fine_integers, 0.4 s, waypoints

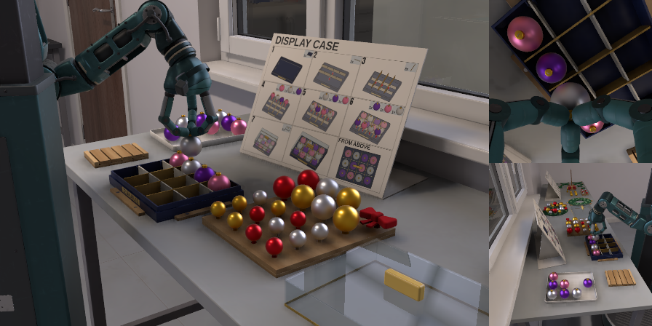R 78 -336 110, 0 1 -100, 56 83 1, 5, tips 0 -11 136, 10 6 136, -9 5 136. Base. Camera -1078 -404 449, 94 -3 -33, -4 -100 -3
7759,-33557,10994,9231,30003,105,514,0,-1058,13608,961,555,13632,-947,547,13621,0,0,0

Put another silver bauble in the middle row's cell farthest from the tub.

-1776,-34134,9494,10638,29660,20,0,0,-662,13310,361,205,13184,-347,197,13174,-2,2,-4
